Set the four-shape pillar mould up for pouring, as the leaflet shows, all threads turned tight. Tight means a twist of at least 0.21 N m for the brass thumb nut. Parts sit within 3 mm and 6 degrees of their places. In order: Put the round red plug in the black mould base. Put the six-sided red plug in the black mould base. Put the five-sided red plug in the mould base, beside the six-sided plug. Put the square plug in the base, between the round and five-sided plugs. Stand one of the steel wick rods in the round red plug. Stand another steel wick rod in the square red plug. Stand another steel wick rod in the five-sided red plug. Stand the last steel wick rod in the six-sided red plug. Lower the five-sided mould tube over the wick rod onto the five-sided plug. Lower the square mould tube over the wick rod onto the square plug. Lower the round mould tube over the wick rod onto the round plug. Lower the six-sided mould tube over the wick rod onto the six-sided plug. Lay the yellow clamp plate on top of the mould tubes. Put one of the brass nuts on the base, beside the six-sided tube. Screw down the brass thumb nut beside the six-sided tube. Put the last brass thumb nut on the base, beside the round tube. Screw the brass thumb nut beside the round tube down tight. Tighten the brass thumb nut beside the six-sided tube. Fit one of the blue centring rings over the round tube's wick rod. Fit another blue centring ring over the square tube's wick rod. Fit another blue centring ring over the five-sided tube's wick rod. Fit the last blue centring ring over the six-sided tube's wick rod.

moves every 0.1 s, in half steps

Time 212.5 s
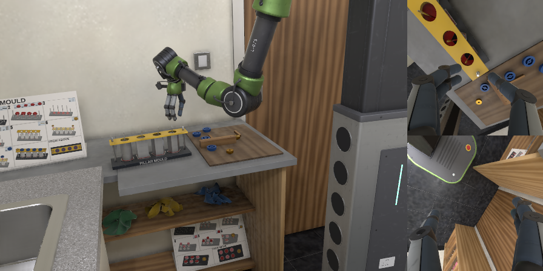C519 R636618526480595523427469561126t500425646i512574647m488574647e696545465 L465587573493600498544505590047t500532645i512468646m488469646e523559505

L572508528499548494500t500497500i500502500m500502500
L582516531498550496500t500488497i500509498m500509498
L589524535498550496500t500498500i500502500m500503500
L595532538496548496500t500502501m500500501
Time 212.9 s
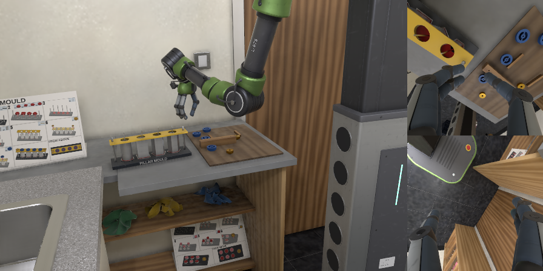C519 R636618526480595523427469561126t500425646i512574647m488574647e696545465 L477589578495600499567504574033t500524644i512474645m488475646e526559507

L601538540496548496500m500497501
L603544541496548498500
L599546538498548496500
L593546536500548496500
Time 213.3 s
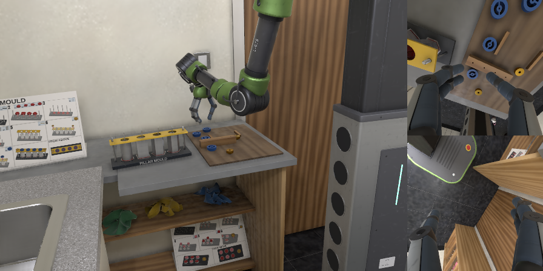C519 R636618526480595523427469561126t500425646i512574647m488574647e696545465 L494596585496600497585505553040t500529646i512472647m488472647e530559509

L591548536502548496500
L591550536502550496500
L595552536502550496500
L595552536500548496500
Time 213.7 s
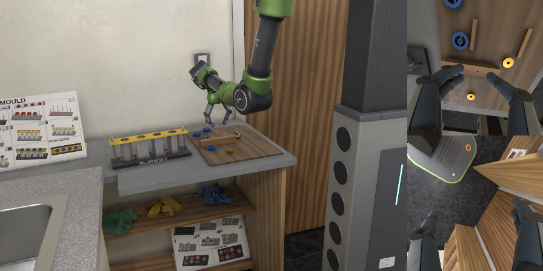C519 R636618526480595523427469561126t500425646i512574647m488574647e696545465 L507603590497600499595503531040t500529646i512472647m488472647e533559511

L595552536500546496500
L589550535500544496500
L578544529502540496500
L560534523502532496500
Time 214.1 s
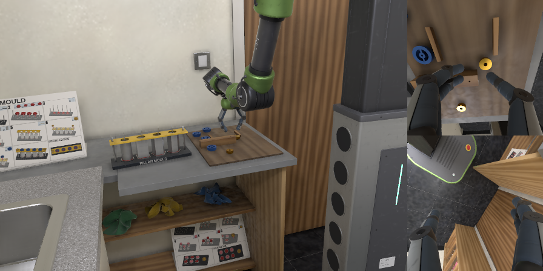C519 R636618526480595523427469561126t500425646i512574647m488574647e696545465 L522612597499600499600501505040t500529646i512472647m488472647e536558516

L539520513502520498500
hold
hold
hold
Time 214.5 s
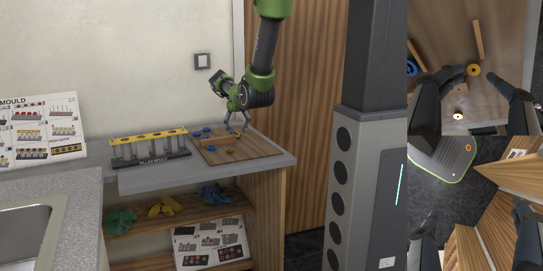C519 R636618526480595523427469561126t500425646i512574647m488574647e696545465 L528616599500600500600500494040t500529646i512472647m488472647e536557518

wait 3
L498498498
hold
hold
L496514496t500498500i500501500m500502500
L494530496t500492498i500505499m500506499
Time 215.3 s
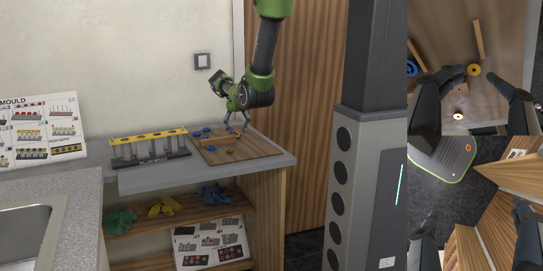C519 R636618526480595523427469561126t500425646i512574647m488574647e696545465 L528616599500600500600500494040t500529646i512472647m488472647e536557518

L494540496t500497500i500502500m500502500
L496538498t500492498i500507499m500507499
L498526498t500502501i500501500m500500501
hold
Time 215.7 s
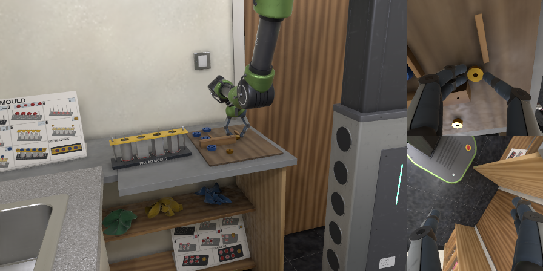C519 R636618526480595523427469561126t500425646i512574647m488574647e696545465 L527622599500600500600500494029t500523644i512477646m488477646e536557518

Li500498501m500498500
hold
hold
Lt500495500i500505500m500505500
hold
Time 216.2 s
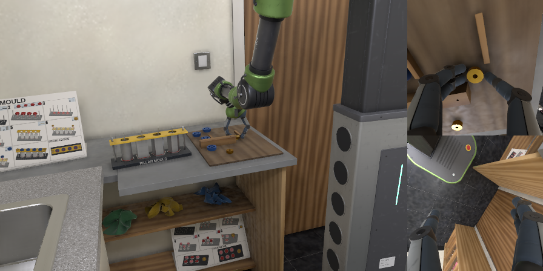C519 R636618526480595523427469561126t500425646i512574647m488574647e696545465 L527623599500600500600500494032t500525646i512476647m488476646e536557518

Lt500495500i500505500
Lt500495500i500505500m500505500
Lt500495500i500505500m500505500
Lt500500499i500505500m500501500
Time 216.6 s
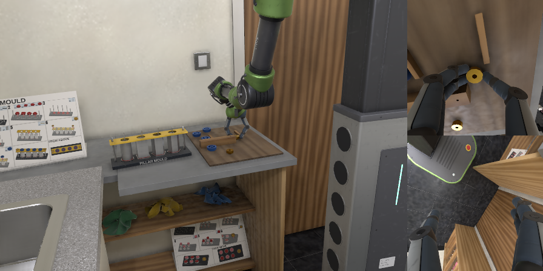C519 R636618526480595523427469561126t500425646i512574647m488574647e696545465 L527623599500600500600500494023t500521646i512481647m488481647e536557518

Lt500496499i500502499m500502499
Lt500492497i500505498m500505498
Lt500489496i500506497m500507497
Lt500492497i500506498m500506498
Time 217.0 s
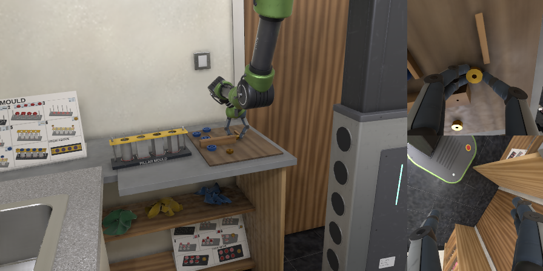C519 R636618526480595523427469561126t500425646i512574647m488574647e696545465 L527623599500600500600500494021t500519645i512482647m488482647e536557518

Lt500492498i500507498
Lm500507498
L500492498
L500482498t500492497
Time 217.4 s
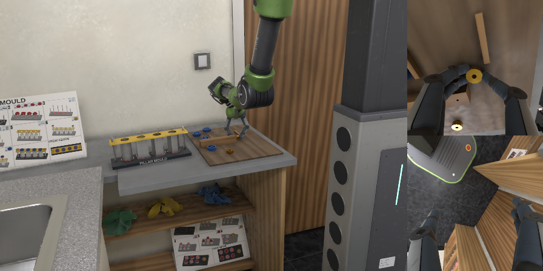C519 R636618526480595523427469561126t500425646i512574647m488574647e696545465 L527623599500600500600500494020t500519645i512482647m488482646e536557518

L494466498500494500500
L480448498500484500500t500491497
L464432497500470500500i500508497
L448422494500462498500m500508498
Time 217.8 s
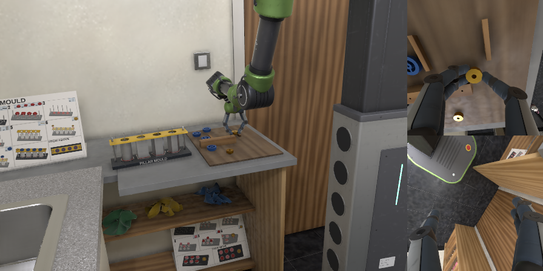C519 R636618526480595523427469561126t500425646i512574647m488574647e696545465 L526617599500600500600500499020t500519645i512482647m488482646e536558517

L439424485502456498500t500491497i500509497
L432432476502454500500t500490496m500509497
L427444466500452500500
L421452457500454500500
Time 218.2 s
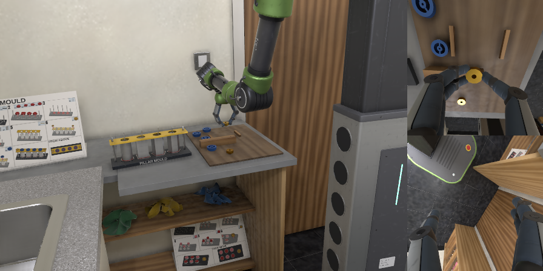C519 R636618526480595523427469561126t500425646i512574647m488574647e696545465 L516605597500600501597500523020t500519645i512482647m488482647e534559513

L418460449500454500500t500490497
L415464441500454502500
L411468434500452504500
L408472428500452504500
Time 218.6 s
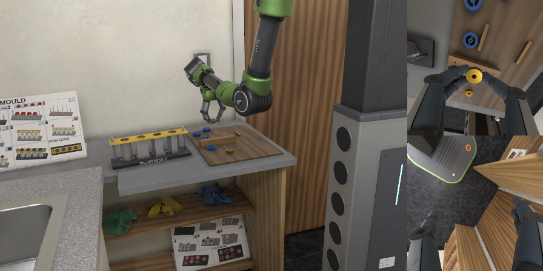C519 R636618526480595523427469561126t500425646i512574647m488574647e696545465 L502599589500600501588499548020t500519645i512482647m488482646e532560508

L410476428498454504500
L415480435498454502500
L424484446498454502500
L433488458500452500500
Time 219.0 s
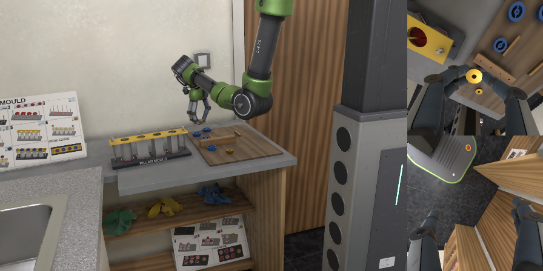C519 R636618526480595523427469561126t500425646i512574647m488574647e696545465 L486595577499600500570501571020t500519645i512482647m488482646e531561503

L441490467500454500500
L446492473500454498500
L454494478500460498500
L463496483500466498500
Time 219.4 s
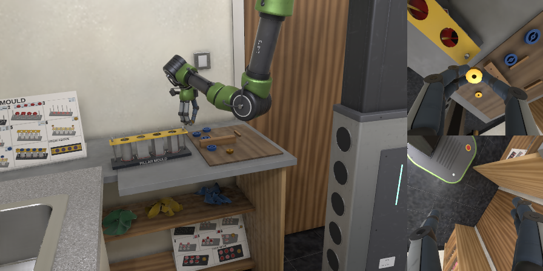C519 R636618526480595523427469561126t500425646i512574647m488574647e696545465 L477594572500600500549500587020t500519645i512482647m488482646e530561501

L475496488500476500500
hold
L494498496
hold
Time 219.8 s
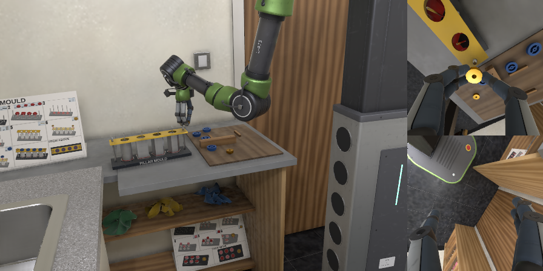C519 R636618526480595523427469561126t500425646i512574647m488574647e696545465 L473593571500600500540500592020t500519645i512482647m488482646e529561501

hold
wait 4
L504498498
hold
hold
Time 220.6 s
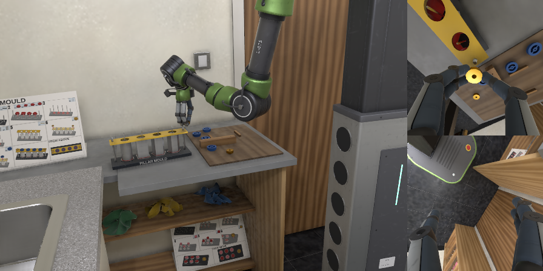C519 R636618526480595523427469561126t500425646i512574647m488574647e696545465 L474594571500600500540500592020t500519645i512482647m488482646e530561500

hold
L500498500
hold
L498498500
L494498501
L490498503
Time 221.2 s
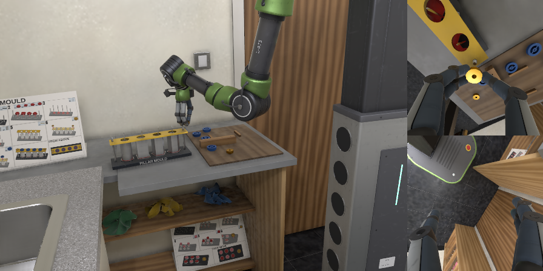C519 R636618526480595523427469561126t500425646i512574647m488574647e696545465 L473593571500600500540500592020t500519645i512482647m488482646e529561501

L488500503
L488502503
L488502503
L488502505
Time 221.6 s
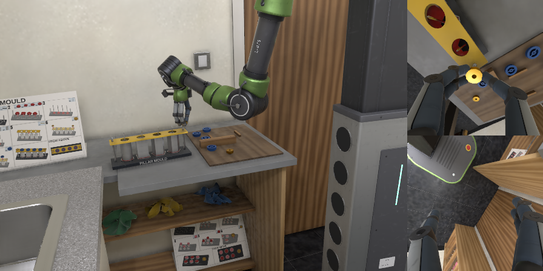C519 R636618526480595523427469561126t500425646i512574647m488574647e696545465 L471594572500600500540500592020t500519645i512482647m488482646e528560502

L490502503
L494502501
L496504500500500502500
L500506500
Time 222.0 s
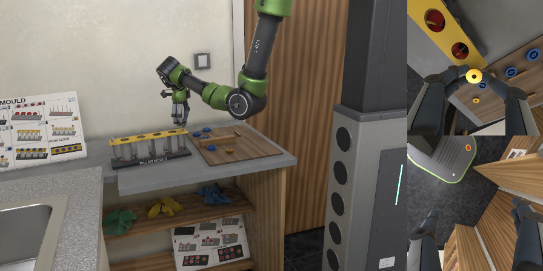C519 R636618526480595523427469561126t500425646i512574647m488574647e696545465 L470595572500600500540500592020t500519645i512482647m488482646e527560502

L500510498
L502510498
L502510498
L502510498
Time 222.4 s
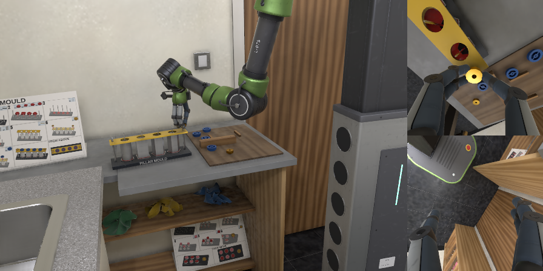C519 R636618526480595523427469561126t500425646i512574647m488574647e696545465 L470597572499600500540501592020t500519645i512482647m488482646e527560502

L500510498
L500510498
L500508498
hold
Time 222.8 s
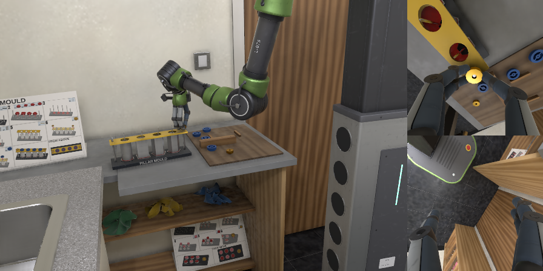C519 R636618526480595523427469561126t500425646i512574647m488574647e696545465 L470598572499600500540501592020t500519645i512482647m488482646e527560502

hold
L500502500
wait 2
Lt500494498i500506498m500506498
L500500498498500500500t500499500i500501500m500501500
L500500496496500502500t500501500i500499500m500499500
L498498496496498502500t500502500i500497500m500498500
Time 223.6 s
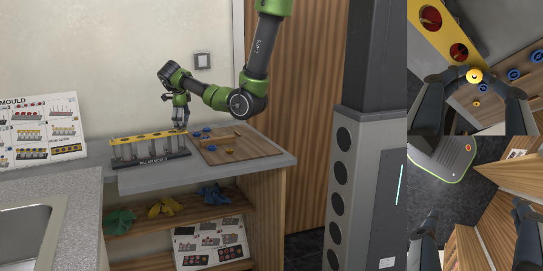C519 R636618526480595523427469561126t500425646i512574647m488574647e696545465 L470598572499600499540502592022t500520645i512482647m488481647e527560502

L499498494496498502500t500503500i500496500m500496500
L499498494496498502500t500505500i500494500m500494500
L499496492496500502500t500514500i500487500m500486500
L499496492496500502500t500525499i500480500m500480500
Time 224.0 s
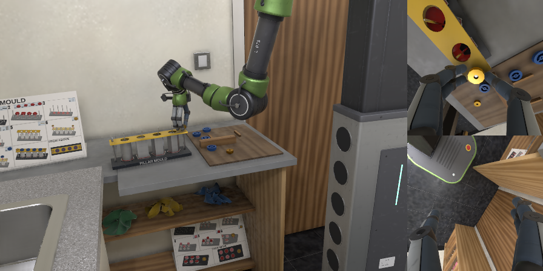C519 R636618526480595523427469561126t500425646i512574647m488574647e696545465 L469598571498600496539504592035t500527646i512475647m488475647e527560502

L499494492496500502500t500526499i500475500m500475500
L499496494496498502500t500525500i500473500m500474500
L499496494496498502500t500515500
L499496494496498502500
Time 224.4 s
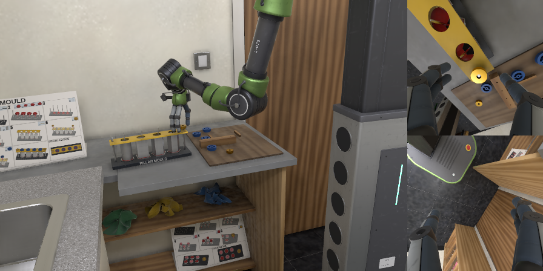C519 R636618526480595523427469561126t500425646i512574647m488574647e696545465 L469598570497600494538507592094t500557646i512446647m488446647e527560503

L499496492496500502500t500502500
L499496492496500502500
L499496492496500502500
L497496492496498502500m500499500
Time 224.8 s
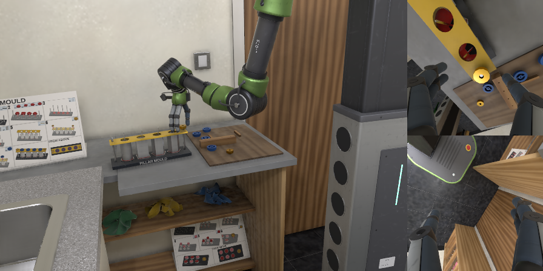C519 R636618526480595523427469561126t500425646i512574647m488574647e696545465 L468597569497600491538509592100t500559646i512442647m488443647e527560503

L497496492496498502500
L499498490496498502500
L499498490496500502500
L499498490496500502500
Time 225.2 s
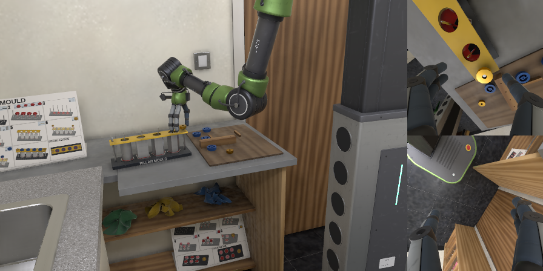C519 R636618526480595523427469561126t500425646i512574647m488574647e696545465 L468597568496599489537512592100t500559646i512442647m488442647e527560503

L497498492496500504500
L497496492496498504500
L499498492496498502500
L499498490496498502500
